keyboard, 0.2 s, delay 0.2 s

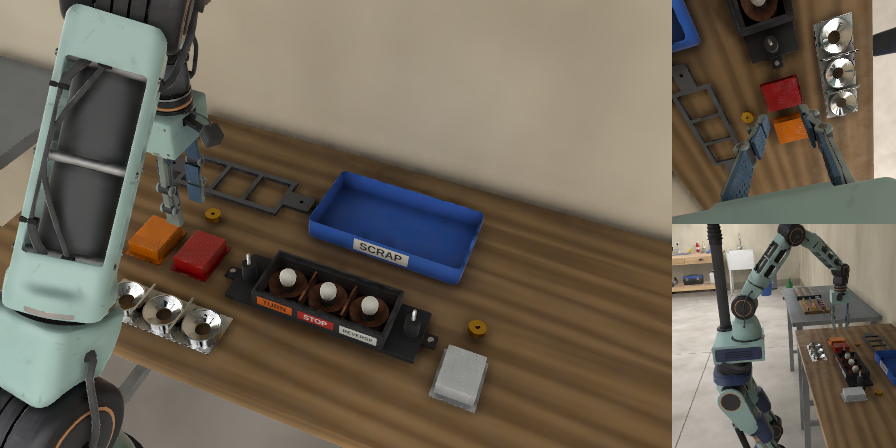R -212 673 763, -1 100 1, -39 0 -92, 50. Base. Camera 1660, 3 68 73, 100 -4 0

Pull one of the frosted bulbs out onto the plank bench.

> d49 s23 x13
